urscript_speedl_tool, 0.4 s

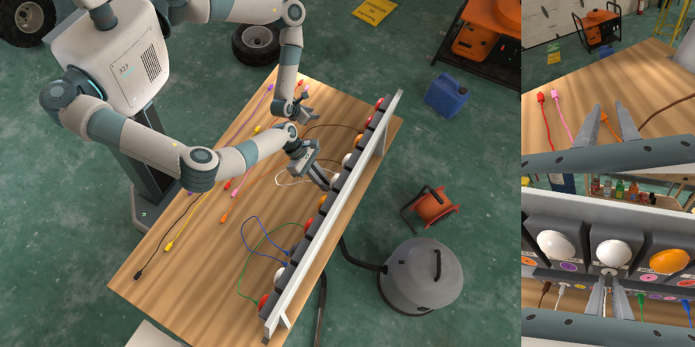R 207 1236 593, 59 72 -37, -53 0 -85, 14. L 208 1391 1017, 58 71 41, 58 0 -82, 32. Base. Camera 1446, -2 89 46, 100 2 0

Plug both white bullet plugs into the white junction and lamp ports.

speedl(in_tool([0.012, -0.001, 0.010, 0.00, 0.00, 0.00]), a=5) # right
rq_move(255) # right
speedl(in_tool([0.000, -0.001, -0.001, 0.00, 0.00, 0.00]), a=5) # left
rq_move(192) # left
set_base([-0.001, 0.000, 0.000])
